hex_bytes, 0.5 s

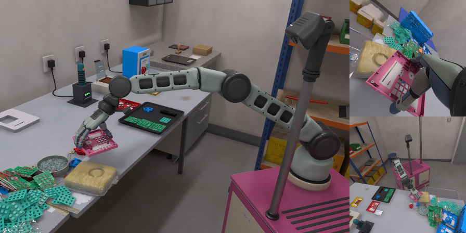R -241 593 962, -3 100 0, -76 -2 -65, 81, tips 14 -21 97, 18 99 99, 3 99 100, -11 98 97, -24 90 84. Camera 688, 3 44 90, 100 -7 0

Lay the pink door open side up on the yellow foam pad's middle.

B53A4A9727F88135A200080080080080080080080080080080C7F0808800800800
